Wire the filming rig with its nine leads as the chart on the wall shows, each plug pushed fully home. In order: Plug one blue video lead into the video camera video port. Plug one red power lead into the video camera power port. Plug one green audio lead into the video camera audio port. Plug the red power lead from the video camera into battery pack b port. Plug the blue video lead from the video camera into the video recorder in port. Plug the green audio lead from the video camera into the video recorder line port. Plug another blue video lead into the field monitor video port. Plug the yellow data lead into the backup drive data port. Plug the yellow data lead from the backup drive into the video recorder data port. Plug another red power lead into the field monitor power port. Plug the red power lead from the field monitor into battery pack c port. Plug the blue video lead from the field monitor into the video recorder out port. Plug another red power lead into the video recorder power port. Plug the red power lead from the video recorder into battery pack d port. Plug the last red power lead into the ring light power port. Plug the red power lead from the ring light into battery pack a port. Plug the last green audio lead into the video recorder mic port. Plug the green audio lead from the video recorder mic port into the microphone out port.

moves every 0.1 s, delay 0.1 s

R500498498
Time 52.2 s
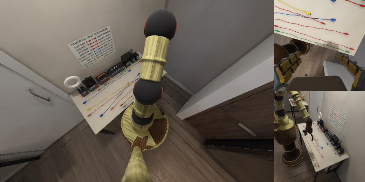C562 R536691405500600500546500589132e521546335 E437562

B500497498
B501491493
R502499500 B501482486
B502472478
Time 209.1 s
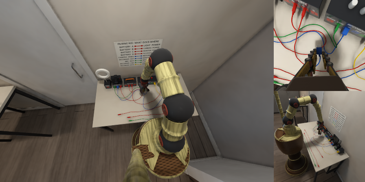C561 R520741381498600502587501548020e531578333 E494561

R541503533501523500500
R537506533501521499500
R526513529500514499500
R515518525
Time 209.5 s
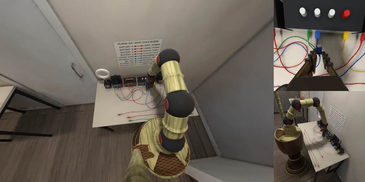C561 R537743395499600503599501516020e542584339 E494561

R506516519501501499500
R502508513
R500501507
R500498503
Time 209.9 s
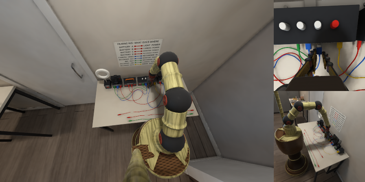C561 R541749403500600502599500511020e544592343 E494561

hold
R500499500
hold
hold
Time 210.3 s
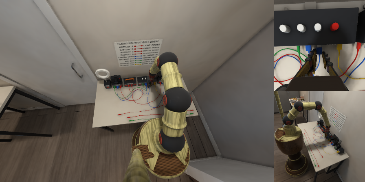C561 R541749405500600503599500511020e544593344 E494561

hold
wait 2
R500498498
hold
hold
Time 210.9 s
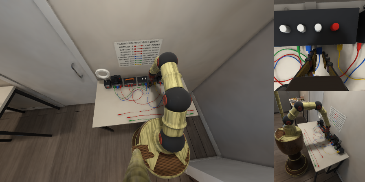C561 R541750405500600503599500511020e544593344 E494561

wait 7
R501498501500501500500
R501498503
R501498505
R500498506
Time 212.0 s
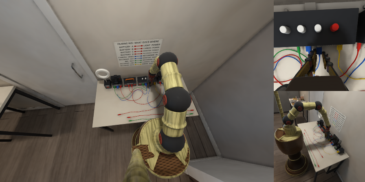C561 R541749406500600503599500510020e544593345 E494561

R500497506
R499496507
R499496509
R500496509
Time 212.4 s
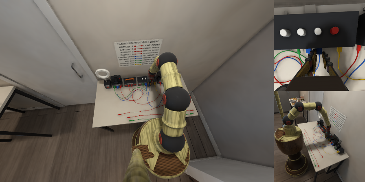C561 R541749408500600501599500511020e544594346 E494561

R500496509
R500496510
R500496510
hold
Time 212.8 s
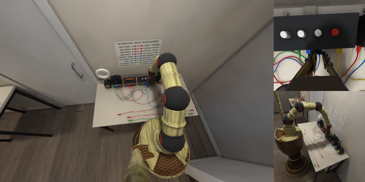C561 R541749409500600501599500510020e543595347 E494561

hold
R500497503502500500510
R501499501502500500508
R501499499
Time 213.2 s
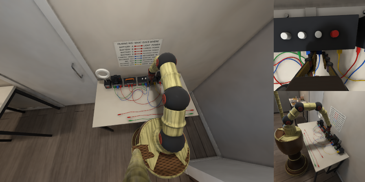C561 R541749409500600501599500511020e543595347 E494561

R501499498
hold
hold
hold
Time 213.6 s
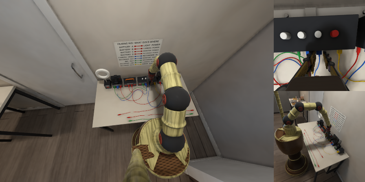C561 R541750408500600503599500511028e543595345 E494561

hold
hold
hold
R501492495
R505485489500502500493
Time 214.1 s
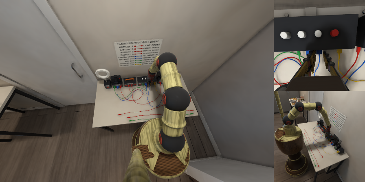C561 R541750409500600503599499511028e543594346 E494561

R518481480501509500500
R533482473500516500500
R545486469500522501500
R551490469499525501500
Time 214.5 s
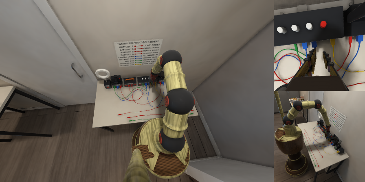C561 R548743401501600504600499499022e548586340 E494561

R553495468499527500500
R553498469499527499500
R553499468499527499500
R553499468499527500500
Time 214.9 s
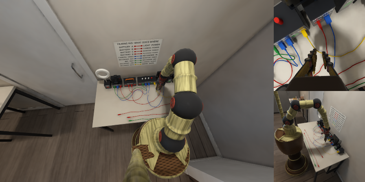C561 R569741389501600503592500461021e560581335 E494561

R553499468499527500500
R553498469499527499500
R552498468499527499500
R551499468500527499500
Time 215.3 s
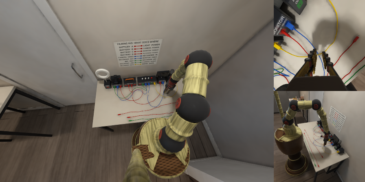C561 R591741376501600502570501429021e574579329 E494561

R551499468500527499500
R550500469499525500500
R546503472499522500500
R541508475499518499500
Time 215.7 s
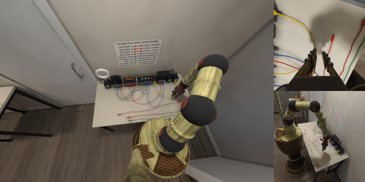C561 R613742363501600501538501407021e588578322 E494561

R530514481500510499500
R520516487500503499500
R509513493
R503506498
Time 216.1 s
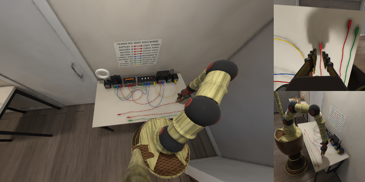C561 R626747355501600501522501402021e598583319 E494561

R500502499500500499500
hold
hold
hold
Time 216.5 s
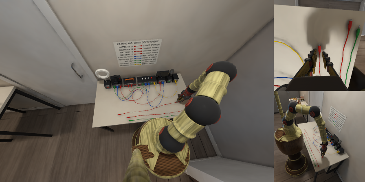C561 R627750354502600500522500402021e599585319 E494561

hold
hold
R498498500
hold
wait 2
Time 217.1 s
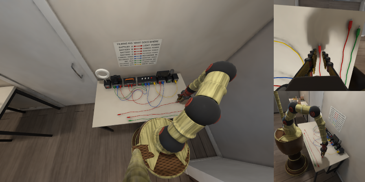C561 R627750354502600500522500402021e599585319 E494561

R499498499
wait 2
R499503498
R499509497
R499514497
R499516498
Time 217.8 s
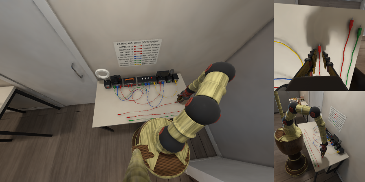C561 R627752354502600500522500402021e599587320 E494561

R499514498
R499510498
hold
R499500499
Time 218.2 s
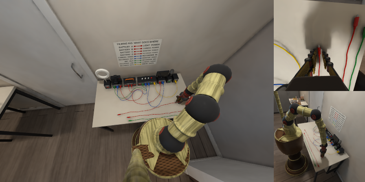C561 R626758354501600500522500402021e601592321 E494561

R499500499500500499479
hold
hold
R499500499500500500500
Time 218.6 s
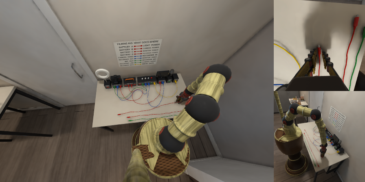C561 R627758354502600501522500402020e601592322 E494561

hold
hold
R499499498
hold
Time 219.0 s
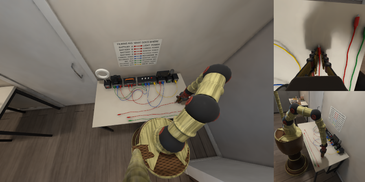C561 R627758354502600501522500402011e601592321 E494561

hold
hold
hold
hold
R499492498
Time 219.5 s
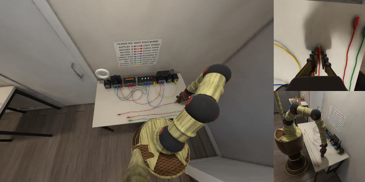C561 R626758354502600501522500402010e601592321 E494561

R498483499
R492470503500497500500
R481464506500493500500
R464469512500487500500
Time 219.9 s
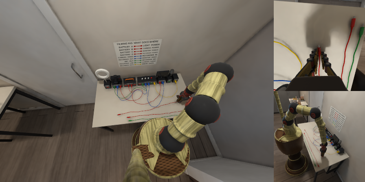C561 R625752354502600501523500403010e598587320 E494561

R449479517500482500500
R442486520499479500500
R441490521500478501500
R440494521500478501500
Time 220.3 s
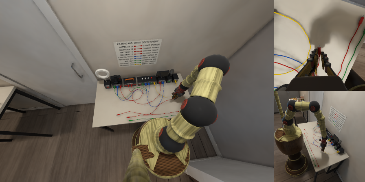C561 R607742361503600501545499411010e585578322 E494561

R440497520500478501500
R439498520500477501500
R439498520501477501500
R439499521501478501500
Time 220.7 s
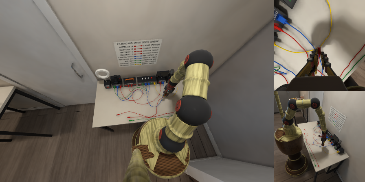C561 R582741370503600501572499430010e569576328 E494561

R439499521501478501500
R440499521500477501500
R440499520500477501500
R441499520500478502500
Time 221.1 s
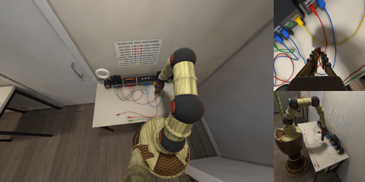C561 R558741379503600502590499457010e553577332 E494561

R442499520501479502500
R444500520501479501500
R447501519501480501500
R450503519500482501500
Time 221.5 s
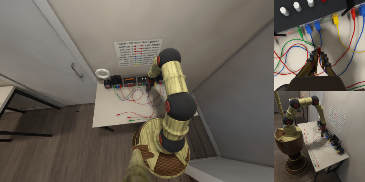C561 R533741387501600503599499487010e538580335 E494561

R455506520500484501500
R467513521500489501500
R480518521501495502500
R491515517
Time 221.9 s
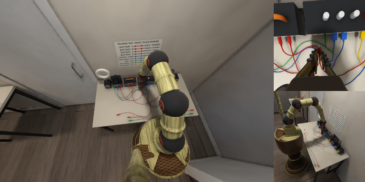C561 R515745396501600502600499510010e528587339 E494561

R497508513501500501500
R499501508
R500499503
hold
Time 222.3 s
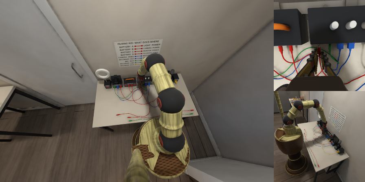C561 R512750401500600502599500511010e526593342 E494561

hold
hold
hold
R502499500
R503499500
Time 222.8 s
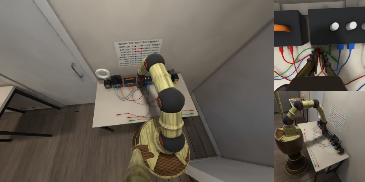C561 R512750402500600503599500511010e526593342 E494561

R503498499
hold
hold
hold
hold
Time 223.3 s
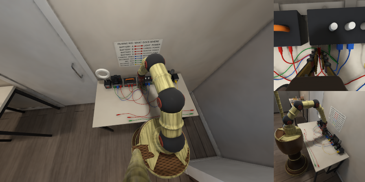C561 R513750402500600503599500511010e526593342 E494561

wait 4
R501498500500499500500
R501498500500498500500
R500498502
R500499504
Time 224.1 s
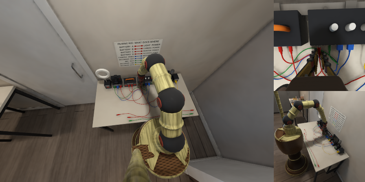C561 R513750402500600503599500512010e526593342 E494561

R500498506
R500497506
R500496508
R500496509
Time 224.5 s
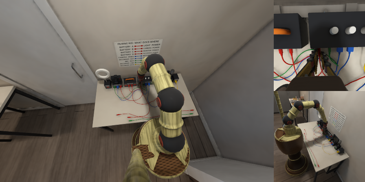C561 R512750404500600502599500512010e526594343 E494561

R500496509
R499496509
R499496510
R499495510
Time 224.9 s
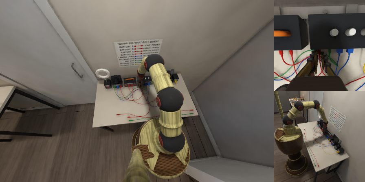C561 R512750406500600501599500512010e526595345 E494561

hold
R500495506
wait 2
R500497503503500500510
R501498500503500500509
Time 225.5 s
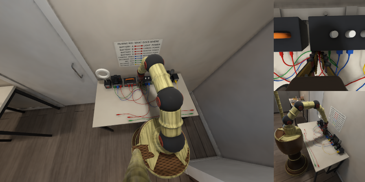C561 R512749407500600501599500513010e526596345 E494561

R501498499
R501498498
hold
hold
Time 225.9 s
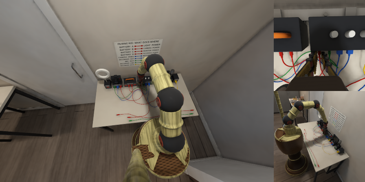C561 R512750406500600503599499513019e526595343 E494561

hold
hold
hold
hold
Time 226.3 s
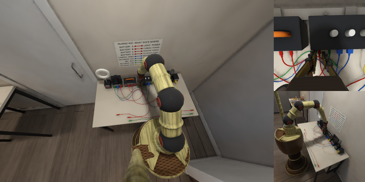C561 R512750405500600503599499513019e526595343 E494561

R501493495
R500486489500498500500
R492481476500492500500
R483482464499485500500
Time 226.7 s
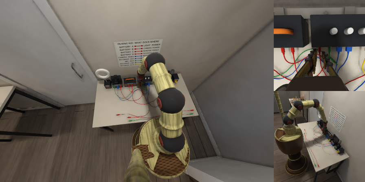C561 R512746402500600504599499515019e526592341 E494561

R474486456499479500500
R469490454499476500500
R468495452499474500500
R468497453499474500500
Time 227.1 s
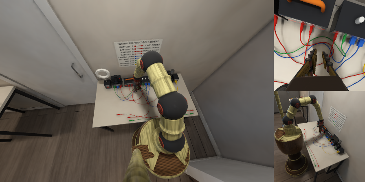C561 R500741385500600503590499544019e520582334 E494561

R468498453499474501500
R467498453499474501500
R468498452499473500500
R467498452499474500500
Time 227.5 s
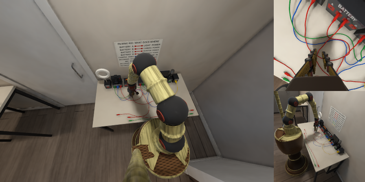C561 R486741365499600502566499575019e510578325 E494561

R467499452499474501500
R467499453499474501500
R468499453499474500500
R467498453499474500500
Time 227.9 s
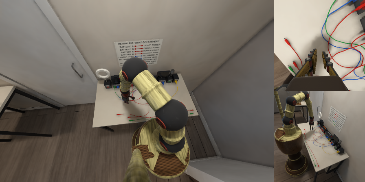C561 R472741346498600502533499594019e500575315 E494561

R468499452499474501500
R468500454499475501500
R471504458499479500500
R475509463499483500500
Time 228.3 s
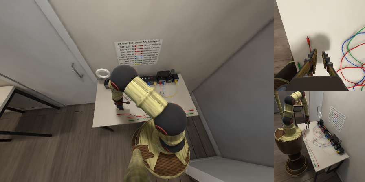C561 R459742327499600501497499600019e490574304 E494561

R481514472499490501500
R488515481
R495512491
R499506497
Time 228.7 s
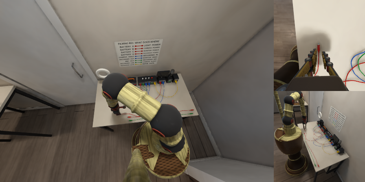C561 R452748317499600500485500599020e482579298 E494561

R501502499
hold
hold
hold
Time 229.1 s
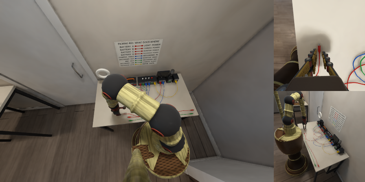C561 R451749316498600500485500599019e481581298 E494561

hold
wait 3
R501503499
R501509499
R502514499
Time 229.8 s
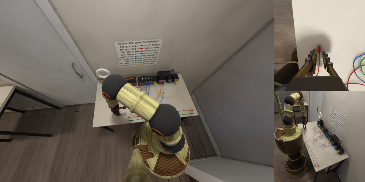C561 R451750316498600499485500599019e480581298 E494561

R502515500
R502514499
R501510500
hold
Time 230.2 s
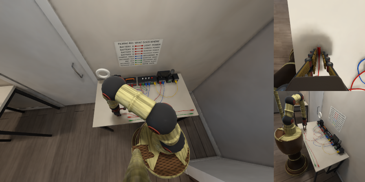C561 R451757316498600499485500599019e478587300 E494561

R502500499
R501499499500500500480
hold
R501499499
